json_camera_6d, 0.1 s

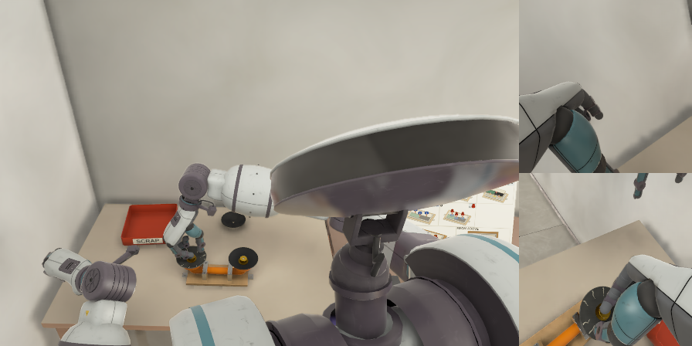R -208 246 1164, 28 70 66, -86 49 -16, 7, tips 21 34 153, 25 68 151, 9 55 93. L -493 267 967, -38 49 78, 85 52 9, 72, tips 21 5 153, 22 -121 154, 8 -54 93. Base. Camera 980, 4 -82 -57
{"right": {"position": [-0.208, 0.246, 1.164], "rotation": [0.431, 0.522, -0.736, -0.859, 0.488, -0.157], "gripper": 0.007, "thumb": [0.021, 0.034, 0.153], "index": [0.025, 0.068, 0.151], "middle": [0.009, 0.055, 0.093]}, "left": {"position": [-0.493, 0.267, 0.967], "rotation": [0.357, -0.700, 0.618, 0.852, 0.516, 0.092], "gripper": 0.072, "thumb": [0.021, 0.005, 0.153], "index": [0.022, -0.121, 0.154], "middle": [0.008, -0.054, 0.093]}, "base": [0.000, 0.000, 0.000]}

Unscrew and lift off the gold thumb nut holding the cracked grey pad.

{"right": {"position": [-0.189, 0.248, 1.162], "rotation": [0.429, 0.520, -0.738, -0.860, 0.486, -0.157], "gripper": 0.014, "thumb": [0.021, 0.034, 0.153], "index": [0.022, 0.083, 0.155], "middle": [0.009, 0.055, 0.093]}, "left": {"position": [-0.493, 0.267, 0.969], "rotation": [0.357, -0.701, 0.617, 0.852, 0.515, 0.092], "gripper": 0.072, "thumb": [0.021, 0.005, 0.153], "index": [0.022, -0.121, 0.154], "middle": [0.008, -0.054, 0.093]}, "base": [0.000, 0.000, 0.000]}
